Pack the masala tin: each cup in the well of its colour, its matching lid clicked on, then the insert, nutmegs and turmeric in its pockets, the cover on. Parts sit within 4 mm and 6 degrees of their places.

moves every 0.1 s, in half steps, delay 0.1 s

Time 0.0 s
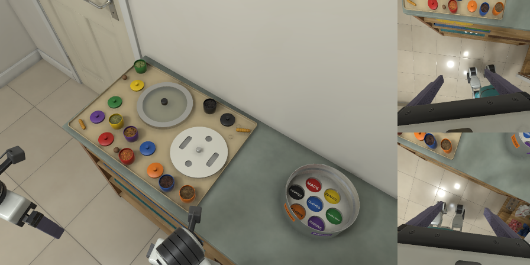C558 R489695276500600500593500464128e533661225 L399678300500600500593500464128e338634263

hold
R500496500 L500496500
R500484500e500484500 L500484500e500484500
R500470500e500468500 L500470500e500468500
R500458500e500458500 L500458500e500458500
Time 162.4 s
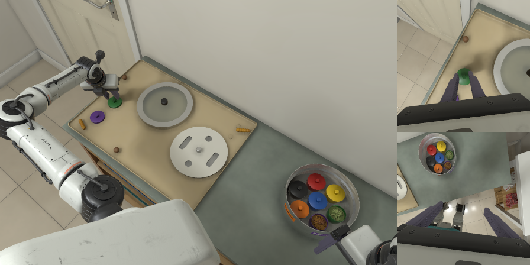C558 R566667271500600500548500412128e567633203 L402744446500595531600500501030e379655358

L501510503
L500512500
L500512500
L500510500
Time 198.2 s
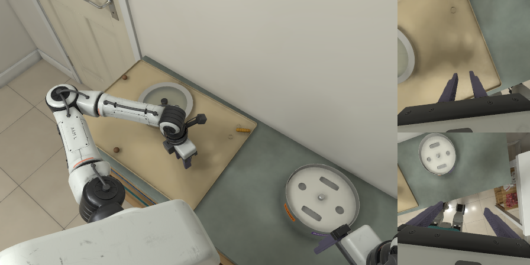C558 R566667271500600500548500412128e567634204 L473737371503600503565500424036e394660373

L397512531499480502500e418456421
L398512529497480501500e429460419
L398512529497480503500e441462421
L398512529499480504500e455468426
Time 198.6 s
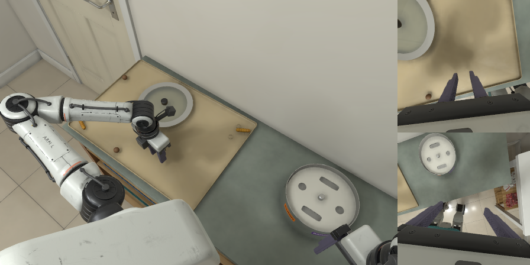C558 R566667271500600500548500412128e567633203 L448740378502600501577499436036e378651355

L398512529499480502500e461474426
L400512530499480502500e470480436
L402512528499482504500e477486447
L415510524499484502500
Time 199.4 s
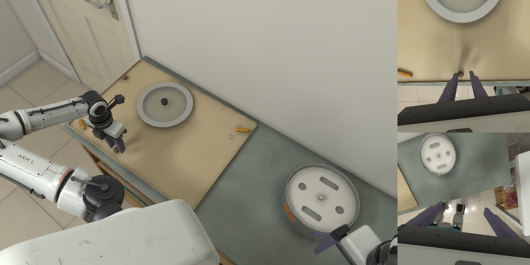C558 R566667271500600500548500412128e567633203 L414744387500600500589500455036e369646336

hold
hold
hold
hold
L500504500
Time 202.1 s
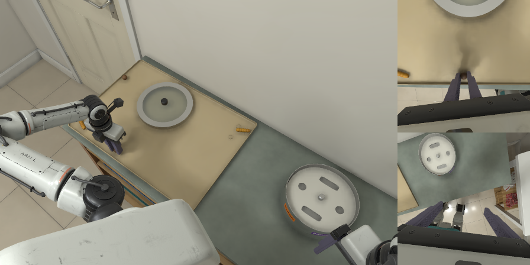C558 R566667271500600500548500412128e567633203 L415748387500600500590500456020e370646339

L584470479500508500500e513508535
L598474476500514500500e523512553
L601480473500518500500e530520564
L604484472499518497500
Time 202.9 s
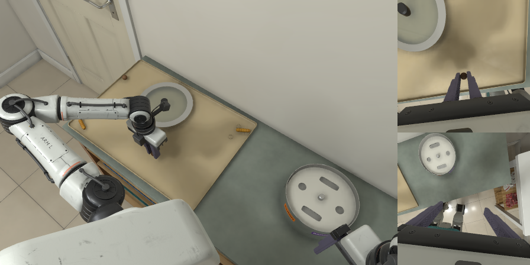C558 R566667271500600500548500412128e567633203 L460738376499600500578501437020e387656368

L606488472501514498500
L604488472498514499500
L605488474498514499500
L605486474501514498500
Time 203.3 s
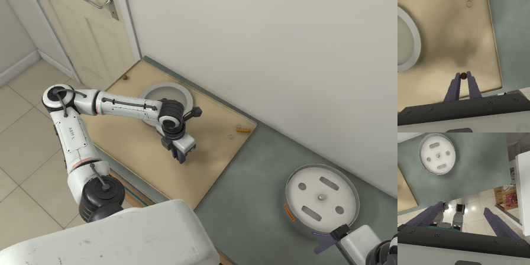C558 R566667271500600500548500412128e567633203 L480735371499600500572500430020e409669383

L606486472501514498500
L606486472501514498500e622530521
L603488474500514500500e617522511
L603486474501514498500
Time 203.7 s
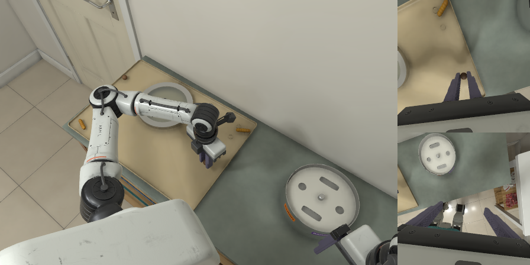C558 R566667271500600500548500412128e567633204 L503732366499600500564500423020e436677388

L604488472501514498500
L606488472501514498500
L606486472501514498500
L603486474501514498500e600484470
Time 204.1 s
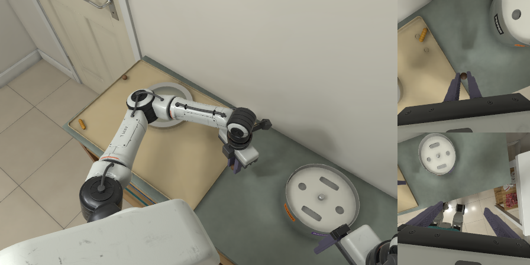C558 R566667271500600500548500412128e567633203 L530729359499600500554500416020e462680384

L603486474501516498500e595466466
L605488474501516498500
L607488475501516496500
L605490474501520496500
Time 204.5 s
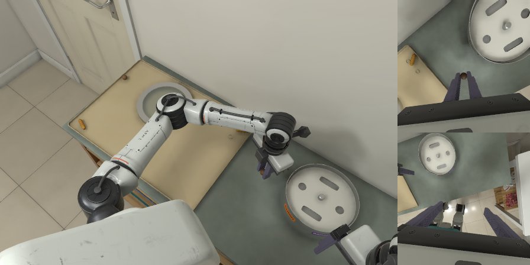C558 R566667271500600500548500412128e567634204 L550727354498600500545501411020e483674375

L601492475501520498500
L590496480501512498500
L574502482
L550506491501502496500
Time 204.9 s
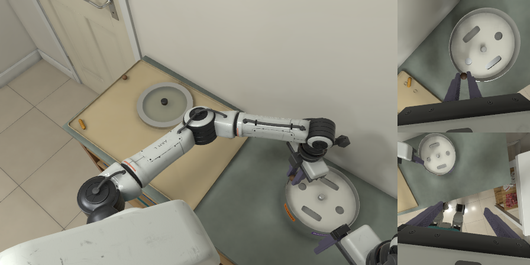C558 R566667271500600500548500412128e567634204 L570725349498600500535500406020e500670359

L529508496
L515506499
L506504500
hold
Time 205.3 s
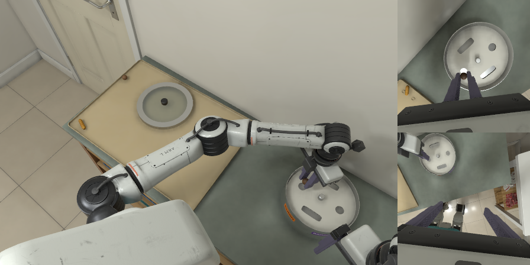C558 R566667271500600500548500412128e567634204 L576726348500600500534501406020e503670356

hold
hold
hold
hold
L497514501
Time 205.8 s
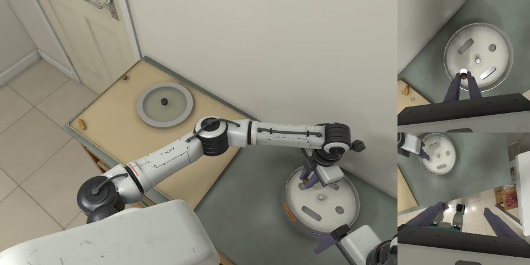C558 R566667271500600500548500412128e567634204 L576727348500600500534500406020e503670356

L497528501
L497534501
L498530499
L500524500
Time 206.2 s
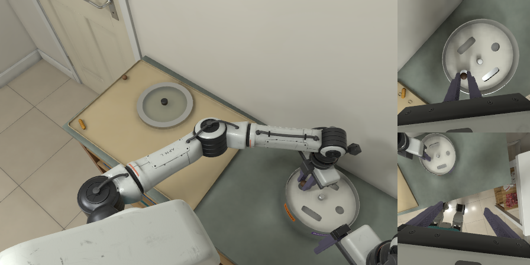C558 R566667271500600500548500412128e567634204 L576733348500600500534500406020e502674357

L500518500
hold
L500502500
hold
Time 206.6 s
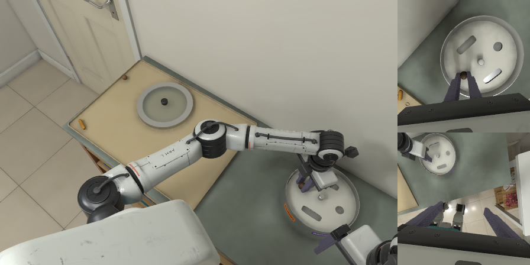C558 R566667271500600500548500412128e567634204 L576735348500600500534500406020e502675357

hold
hold
L500500500500500500515
L500500500500500500510
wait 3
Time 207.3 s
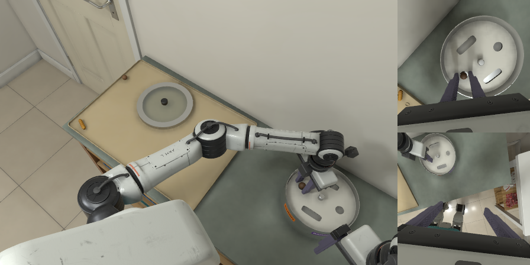C558 R566667271500600500548500412128e567634204 L576735348500600500534500406030e502675357

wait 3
L500478500
L499456502e501468503
L492432505e494458511
L477422517500496500504e483466524
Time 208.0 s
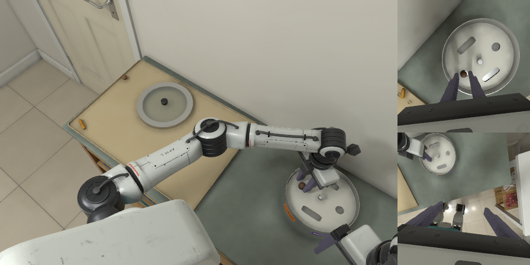C558 R566667271500600500548500412128e567634204 L575729348500600501534501406030e501670358

L455442537501486498500e458484551
L435474555502474494500
L424498564502470494500
L419510566501470496500
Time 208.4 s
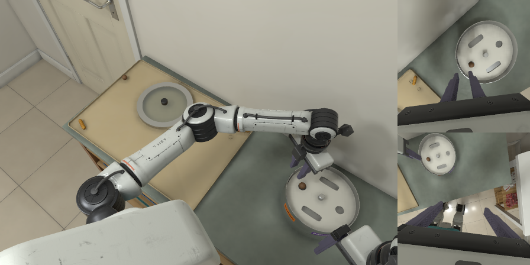C558 R566667271500600500548500412128e567633203 L564718357503600502546500411034e488669371

L417514565501472496500
L416516567503472497500
L418516568503472497500e410508544
L418516568503472497500e408502537
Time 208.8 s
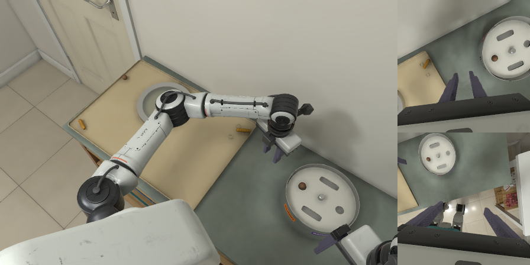C558 R566667271500600500548500412128e567633203 L546721372506600506564500423034e468673383

L416514567503472497500
L417514565503472497500
L419514566505472498500
L418514568505472498500
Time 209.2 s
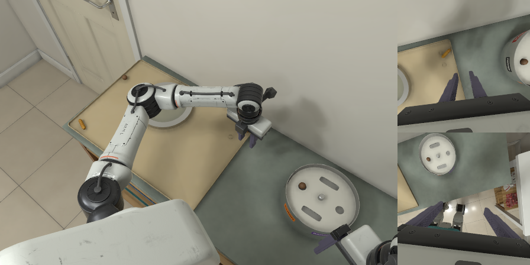C558 R566667271500600500548500412128e567633203 L528724386508599510579500439034e447674388

L418512568505472498500
L416512567505472498500
L416514567505472498500
L416514567505472498500
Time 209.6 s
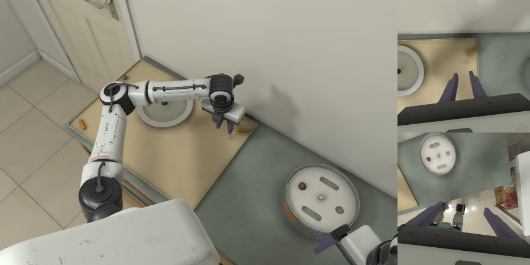C558 R566667271500600500548500412128e567633203 L509727401508598516591500458034e428673387

L417514565507472498500
L417512565507472498500
L416512567506474500500
L415512569506472500500
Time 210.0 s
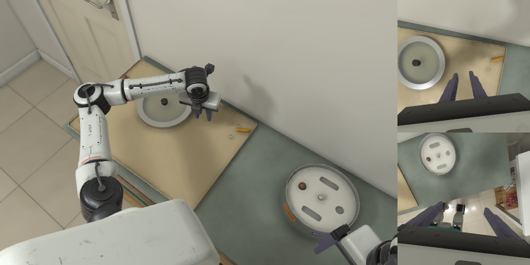C558 R566667271500600500548500412128e567633203 L490730416505597522597500478034e412670384

L416514567506472500500
L417514565506472500500
L414512567506472500500
L414512567506472500500
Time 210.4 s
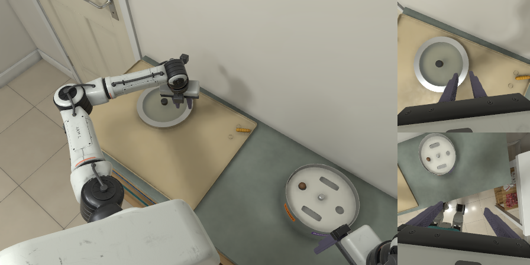C558 R566667271500600500548500412128e567633203 L472733430500596527600500499034e403666379

L414514567506472500500
L416514567508472501500
L415512565508474501500
L415512565508474503500e491502497
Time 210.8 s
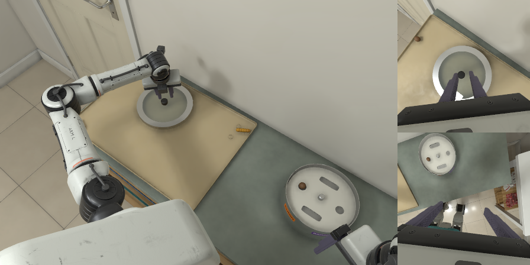C558 R566667271500600500548500412128e567633203 L453736445494595531598500520034e398664377

L414512567506472502500e501508503
L417512565506472502500
L415512565508472503500
L415512565508472503500
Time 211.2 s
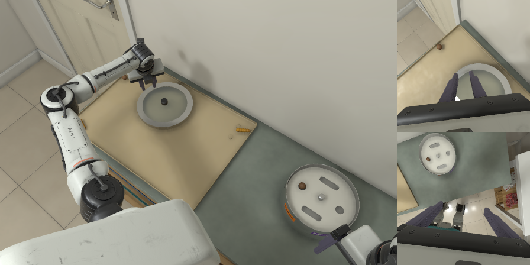C558 R566667271500600500548500412128e567633203 L433739459486594532592500540034e399665378

L415514565507472505500
L420514562507474505500
L430510553505478504500
L444508543505482504500
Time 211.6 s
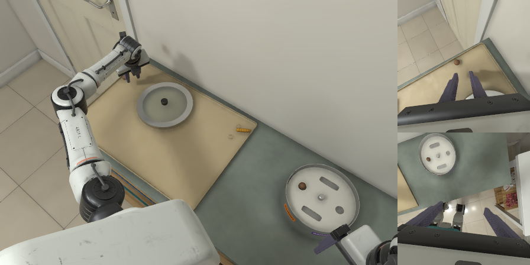C558 R566667271500600500548500412128e567633203 L415742473477592532581500558034e407669381

L461506532506486502500
L475504521504492501500
L490502511501496503500
L499500504
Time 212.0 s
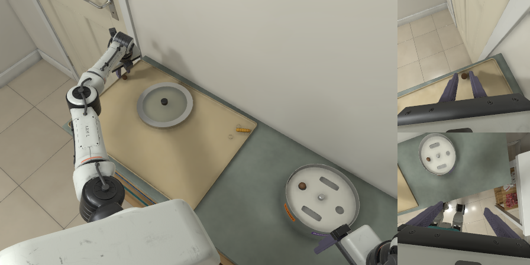C558 R566667271500600500548500412128e567633203 L406743479473591532576500565034e413672384

hold
hold
hold
L500502500
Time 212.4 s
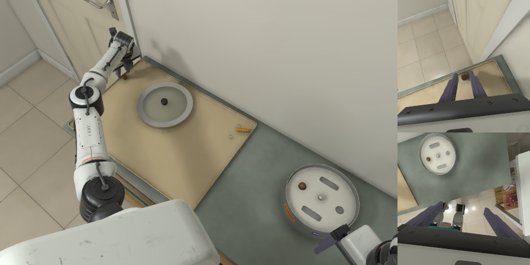C558 R566667271500600500548500412128e567633203 L406743479472590532575500566034e413672384

L502508501
L501512503
L501512503
L500510500
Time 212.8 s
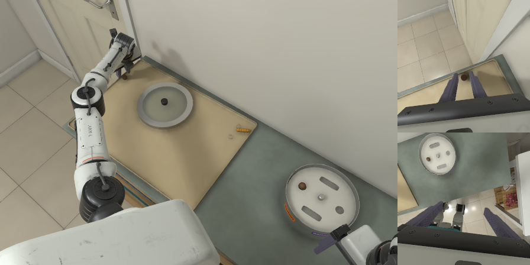C558 R566667271500600500548500412128e567633203 L407745479472590532575500566034e414673384

L501510498
L500512500
L500512500
L500512500
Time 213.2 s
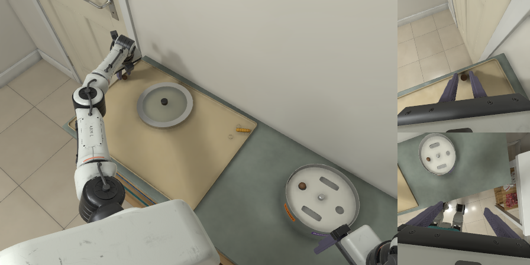C558 R566667271500600500548500412128e567633203 L407748479472590532575500566034e415673384

L500510500
L500508500
hold
hold
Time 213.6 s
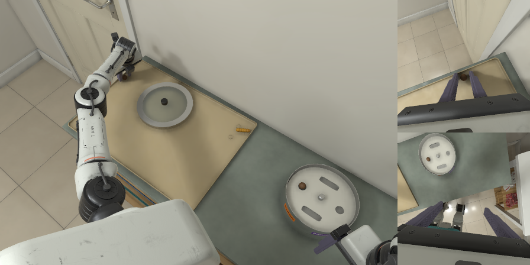C558 R566667271500600500548500412128e567633203 L407749479472590532575500566034e415674384

L500498500501500498466
hold
L500500500500500500500
hold
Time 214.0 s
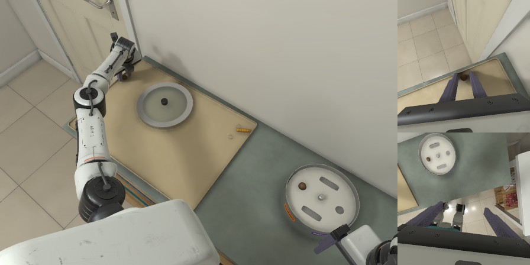C558 R566667271500600500548500412128e567633203 L406749479472591532575500566028e415674384

hold
hold
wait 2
L512486491
L526472480500502500500
